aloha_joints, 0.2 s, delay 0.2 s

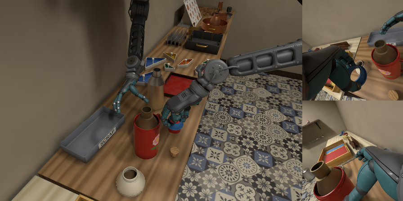R joints -9 22 -45 88 124 8 -44, 375 10 202, 16 81 -56, 98 -19 1, 96, tips 15 -24 116, 21 118 116, 4 118 118, -13 118 114. L joints 5 67 -51 121 19 -37 41, 377 240 286, 1 0 -100, -90 44 -1, 44, tips 15 -16 125, 24 -75 126, 6 -74 125, -10 -42 56. Torso joints 722. Base. Camera 815 550 802, -55 -55 -63, -72 70 3
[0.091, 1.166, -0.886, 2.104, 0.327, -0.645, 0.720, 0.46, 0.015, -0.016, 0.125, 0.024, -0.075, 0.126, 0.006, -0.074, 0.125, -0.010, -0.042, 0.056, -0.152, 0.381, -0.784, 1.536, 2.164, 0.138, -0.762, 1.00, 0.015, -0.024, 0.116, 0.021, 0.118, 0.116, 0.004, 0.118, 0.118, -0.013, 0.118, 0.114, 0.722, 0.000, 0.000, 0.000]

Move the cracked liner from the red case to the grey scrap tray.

[0.092, 1.167, -0.886, 2.101, 0.329, -0.647, 0.719, 0.31, 0.015, -0.032, 0.122, 0.023, -0.068, 0.125, 0.006, -0.067, 0.123, -0.010, -0.043, 0.055, -0.205, 0.236, -0.943, 1.786, 2.244, 0.867, -0.952, 1.00, 0.015, -0.025, 0.116, 0.021, 0.117, 0.116, 0.004, 0.118, 0.118, -0.013, 0.118, 0.114, 0.722, 0.000, 0.000, -0.001]
